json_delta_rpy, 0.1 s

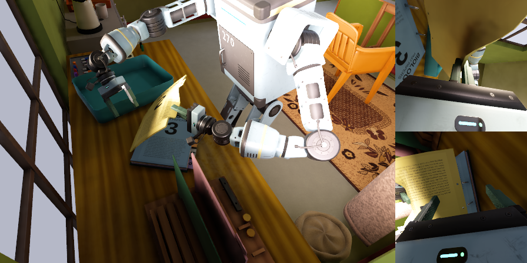R 586 -9 153, -21 64 -74, 65 -48 -59, 110. L 424 127 204, 49 -87 1, 0 1 100, 5. Base. Camera 664 774 813, -32 -61 -73, -90 44 2

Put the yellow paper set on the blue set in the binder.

{"left": {"position": {"x": 1.0, "y": -0.5, "z": -3.7}, "grip": 0.00}}
